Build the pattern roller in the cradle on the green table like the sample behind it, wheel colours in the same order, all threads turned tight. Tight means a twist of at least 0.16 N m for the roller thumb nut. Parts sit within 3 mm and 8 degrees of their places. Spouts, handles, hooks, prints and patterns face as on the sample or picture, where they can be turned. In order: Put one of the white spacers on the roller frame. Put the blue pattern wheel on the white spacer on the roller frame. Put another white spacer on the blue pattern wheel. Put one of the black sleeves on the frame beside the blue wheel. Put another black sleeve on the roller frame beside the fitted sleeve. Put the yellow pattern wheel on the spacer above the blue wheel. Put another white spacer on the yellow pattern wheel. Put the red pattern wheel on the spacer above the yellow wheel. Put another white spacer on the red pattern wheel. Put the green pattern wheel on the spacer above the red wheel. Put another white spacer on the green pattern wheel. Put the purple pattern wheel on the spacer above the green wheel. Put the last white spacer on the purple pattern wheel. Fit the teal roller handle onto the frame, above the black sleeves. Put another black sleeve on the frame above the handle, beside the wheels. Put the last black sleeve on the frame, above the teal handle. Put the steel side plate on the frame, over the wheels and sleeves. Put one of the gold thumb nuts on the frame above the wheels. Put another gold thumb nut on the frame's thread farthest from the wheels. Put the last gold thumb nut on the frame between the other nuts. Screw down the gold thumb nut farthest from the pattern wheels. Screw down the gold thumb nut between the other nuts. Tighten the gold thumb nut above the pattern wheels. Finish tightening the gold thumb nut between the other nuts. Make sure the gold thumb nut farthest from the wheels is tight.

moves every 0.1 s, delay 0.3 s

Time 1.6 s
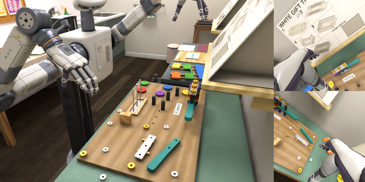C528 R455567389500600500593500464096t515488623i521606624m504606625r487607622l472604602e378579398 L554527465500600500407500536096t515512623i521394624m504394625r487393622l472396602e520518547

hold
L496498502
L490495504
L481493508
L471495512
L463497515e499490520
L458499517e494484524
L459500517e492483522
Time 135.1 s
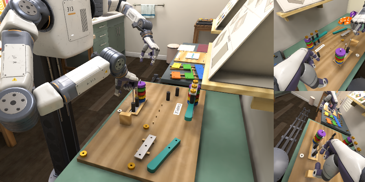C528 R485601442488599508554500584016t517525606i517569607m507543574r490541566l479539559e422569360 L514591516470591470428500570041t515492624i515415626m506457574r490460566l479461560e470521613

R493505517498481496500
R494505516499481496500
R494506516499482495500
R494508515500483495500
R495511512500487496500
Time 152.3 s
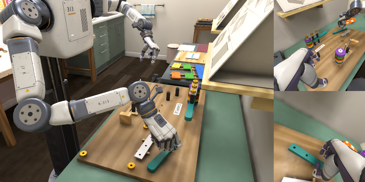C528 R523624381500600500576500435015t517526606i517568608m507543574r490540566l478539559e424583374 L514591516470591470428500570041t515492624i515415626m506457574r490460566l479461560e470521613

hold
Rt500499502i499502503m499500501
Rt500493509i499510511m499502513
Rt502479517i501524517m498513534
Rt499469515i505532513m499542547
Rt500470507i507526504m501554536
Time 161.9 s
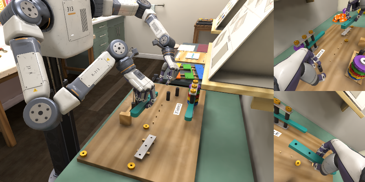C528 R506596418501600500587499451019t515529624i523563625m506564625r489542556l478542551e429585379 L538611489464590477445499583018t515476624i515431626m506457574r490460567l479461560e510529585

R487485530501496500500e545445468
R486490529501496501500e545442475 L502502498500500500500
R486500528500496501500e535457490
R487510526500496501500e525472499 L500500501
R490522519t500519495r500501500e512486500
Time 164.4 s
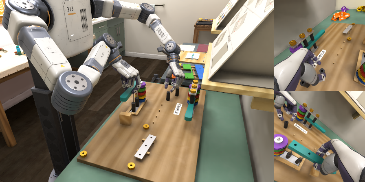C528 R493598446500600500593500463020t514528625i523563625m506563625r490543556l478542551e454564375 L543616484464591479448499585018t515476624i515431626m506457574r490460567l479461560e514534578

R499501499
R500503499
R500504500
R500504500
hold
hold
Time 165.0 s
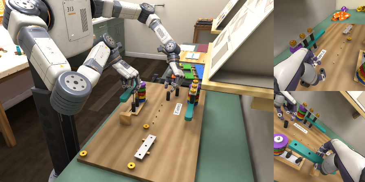C528 R493599446500600500593500463020t515528625i523563625m506563625r490543556l478542551e453564374 L543616484464591478448499585018t515476624i515431626m506457574r490460567l479461560e514534578

hold
R500508499 L500504500
R500517500 L501509500
R500526500e493506500 L501512500
R500530500e492507500 L500512500
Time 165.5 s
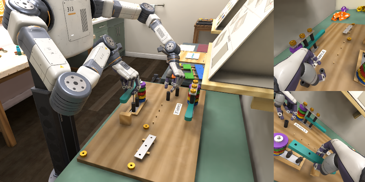C528 R493600446500600500593500463020t515528625i523563625m506563625r490543556l478542551e453564374 L543616484464591478448499585018t515476624i515431626m506457574r490460567l479461560e514534578

R500529500t502520493i499491497e493507500 L500510500
R500524500 L500507500
R500516500
R500510500
hold
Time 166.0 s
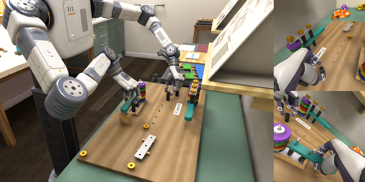C528 R493612446500600500593500463020t515528625i523563625m506563625r490543556l478542551e450568374 L543621484464591479448499585018t515476624i515431626m506457574r490460567l479461560e514537577

hold
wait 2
R500500500t501510498i500496499m500494498 Lt500495500i500507500
Rt500500501i500499500m500499500
Rt500498500i500502500m500502500 Lt500495500i500507499
Rt500497500i500504500m500504500 Lt500496500i501507499
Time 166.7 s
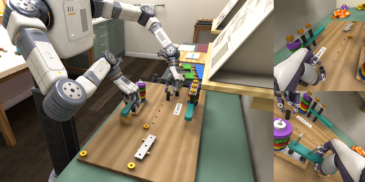C528 R493617446500600500593500463020t515528624i523563625m506563625r490543556l478542551e448569374 L543622484464591479448499585018t515476624i515431626m506457574r490460567l479461560e514538577

Rt500494499i500508500m500509500r500499502l500499501 Lt500496500i501506500
Ri500507500r500500504l500500503 Lt500499500i500502500
Rt500497500m500504500r500499505l500499503 Lt500497499i500503499m500500499r500500499l500500499
Rr501497505l501498506 Lt501492498i501507497m500500497r500500497l500500497
Rt500501500r500497504l501499503 Lt501488496i502510496l501500497
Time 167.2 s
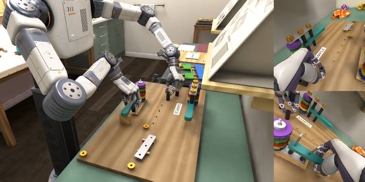C528 R493617446500600500593500463028t515524625i523567625m506568626r490543556l478541551e448569374 L543622484464591479448499585008t515471625i516439626m506457574r490460567l479461560e514538577

Rr500498503l500500503 Lt501489497m500500497r500500497
Rr500501503l500500502 Lt501488497i502510497m500500497r500500497l501499497
Rr500500502l501499503 Lm500500497r500500497
Rr500500502l501499502 Lm500500497r500500497
Rr500500501 Lm500500497r500500497l500500498
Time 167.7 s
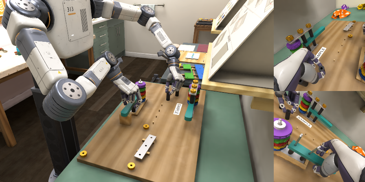C528 R493617446500600500593500463035t515521624i523571625m506572626r490540563l478540557e448569374 L543622484464591479448499585006t516469624i516441625m506457571r490460564l479461557e514538577

hold
R500499500 Li501511496m500500497r500499497l500500498
R500491499 L500497500
R501483497 L500493500m500500497l500499498
R504477491501498500500 L499487500
R508474483502497499500 L497481499m500499498r500499499
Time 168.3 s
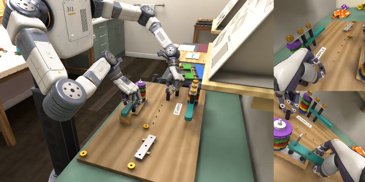C528 R493617446500600500593500463035t515521624i523571625m506572626r490540566l479539560e448569374 L543622484464591479448499585006t516469624i516440625m507456567r490460559l479460553e514538577

R512471472504495499500e486471469 L491476497500499500500e500480506
R516471464505493498500e477465462 L483473494500497500500
R518470459505491498500 L474469490500495500500r499499499l500499499
R518470459505491498500 L467468487500494500500
R518471460505492498500 L463467486500494501500e498475505
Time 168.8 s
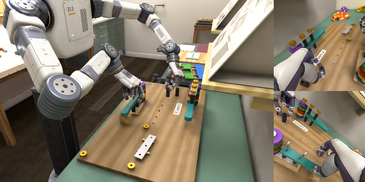C528 R496605440501600503594500467035t515521624i523572625m506572626r490540566l479539560e446562367 L542615484464591478448500585006t516469624i516441625m507455563r490459557l478459551e514533579

R517474462505493499500 L462468486500494501500e494489509
R515483466505493499500 L463468486500494501500
R514492470504494499500 L463468486500493500500
R511501476503495499500 L464470486500493500500
R509505482502497499500 L466473486500493500500
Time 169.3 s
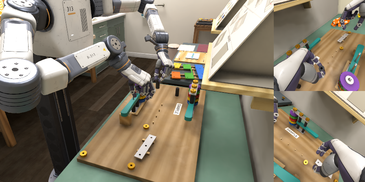C528 R505591420502599512598500481035t515521624i523572625m506572626r490540566l479539560e431545351 L526599477466591475440499580006t516469624i516441625m507455563r490458556l478458551e513520582

R504505490501498500500 L469483488500494501500
L471492489500495501500
L477501491500496501500
L483505493499497500500
L491505496
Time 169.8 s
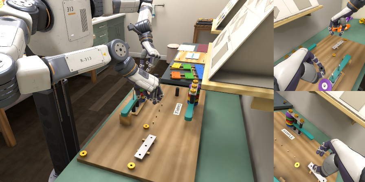C528 R510590409502599517599500489035t515521624i523572625m506572626r490540566l479539560e423541347 L508585470470591471431500572006t516469624i516441625m507455563r490458556l478458551e512522583

hold
hold
hold
L501503501500500501500
L502505502
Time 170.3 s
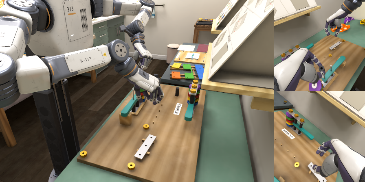C528 R510590409502599517599500489035t515521624i523572625m506572626r490540566l479539560e423541347 L501586467471591469428500569006t516469624i516441625m507455563r490458556l478458551e515527579

L501506502501500501500
L501505501
L500506500
L500507500
hold
hold
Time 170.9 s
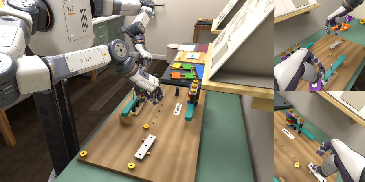C528 R510590409502599517599500489035t515521624i523572625m506572626r490540566l479539560e423541347 L501588468469590470428499569006t516469624i516441625m507455563r490458556l478458551e514528580

hold
hold
L500510500
L500521500e500511497
R501500500 L500529500e500515496
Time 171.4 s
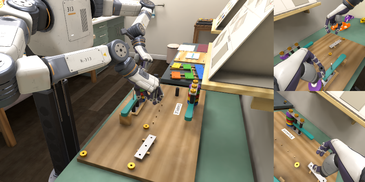C528 R510590409502599517599500489035t515521624i523572625m506572626r490540566l479539560e423541347 L501590468469590470428499569006t516469624i516441625m507455563r490458556l478458551e514529580

L500529500e500515496
L500523500e499513497
L500515500e499509499
L500507500e499505500
Le500501500
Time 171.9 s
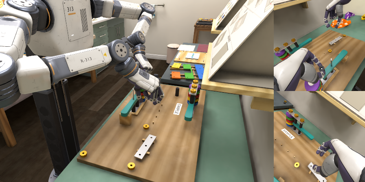C528 R510590409502599517599500489035t515521624i523572625m506572626r490540566l479539560e423541347 L501600468469590470428498570006t516469624i516441625m507455563r490458556l478458551e514534578

hold
hold
hold
Lt500494499i501505499
Lt499500500i500501500
Lt500502500i500498500
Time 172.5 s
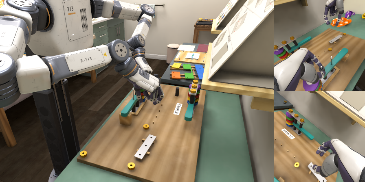C528 R510590409502599517599500489035t515521624i523572625m506572626r490540566l479539560e423541347 L501604468469590470428499569006t516469624i516441625m507455563r490458556l478458551e514536578

Lt500504500i499496500
Lt500507500i499492500m500500502r500501502l500501501
Li500492500m500503504r501503503l501502505
Lt500503500m500501507r500501506l500502504
Li500498500m500500504r500501504l501502506
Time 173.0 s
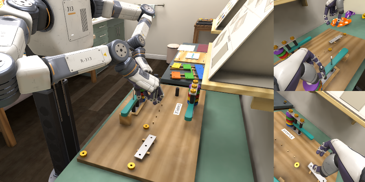C528 R510590409502599517599500489035t515521624i523572625m506572626r490540566l479539560e423541347 L501604468469590470428499569010t515471624i516438625m507455563r490458556l478458551e514536578

Lm500500506r500500503
Lm499500505r500500502l501501504
L500495500m500500502r500500502
L501487501m500499502r500500502
L505480503r500500502
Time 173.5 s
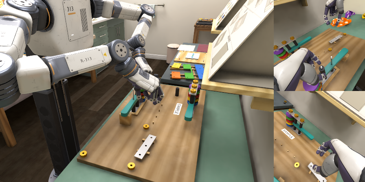C528 R510590409502599517599500489035t515521624i523572625m506572626r490540566l479539560e423541347 L501604468469590470428499569018t515476624i515430625m507457570r490460562l478461557e514536578

L511476506500499500500r500500502
L518480509500498500500r500500502
L524488512
L531500516500498500500
L538511519500497500500e491491514
